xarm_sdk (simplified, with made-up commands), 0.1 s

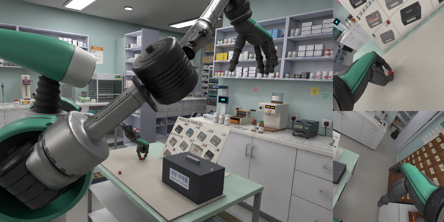R 568 -135 556, -1 0 -100, 100 0 -1, 96, tips 15 -12 123, 21 106 124, 4 106 125, -13 107 122, -28 104 102. L 480 610 32, 0 0 -100, -96 -26 0, 3, tips 15 -33 124, 16 -58 126, 6 -44 70, -10 -40 62, -21 -40 56. Base. Camera 96 -665 523, 38 91 -15, 93 -38 4
right.set_servo_cartesian([568.4, -134.8, 556.0, -179.7, 0.0, 90.1])
right.set_gripper_position(850)
right.move_thumb(15.0, -12.0, 123.1)
right.move_index(21.1, 105.6, 124.2)
right.move_middle(3.9, 106.3, 125.3)
right.move_ring(-12.5, 106.7, 121.6)
right.move_little(-28.1, 104.4, 102.2)
left.set_servo_cartesian([479.8, 610.4, 31.5, 179.9, 0.1, -74.8])
left.set_gripper_position(29)
left.move_thumb(15.3, -32.8, 124.2)
left.move_index(16.3, -58.2, 125.7)
left.move_middle(6.2, -43.9, 70.4)
left.move_ring(-9.6, -40.3, 62.3)
left.move_little(-21.2, -39.5, 56.5)
base.move(0.0, 0.0, 0.0)

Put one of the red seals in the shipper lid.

right.set_servo_cartesian([568.3, -135.1, 556.0, -179.7, 0.0, 90.1])
left.set_servo_cartesian([484.4, 593.0, 55.1, 179.9, 0.1, -74.8])
left.set_gripper_position(0)
left.move_thumb(16.1, -40.3, 122.3)
left.move_index(17.3, -51.5, 123.0)
left.move_middle(6.2, -43.9, 67.4)
left.move_ring(-9.6, -40.3, 59.3)
left.move_little(-20.3, -40.3, 55.4)
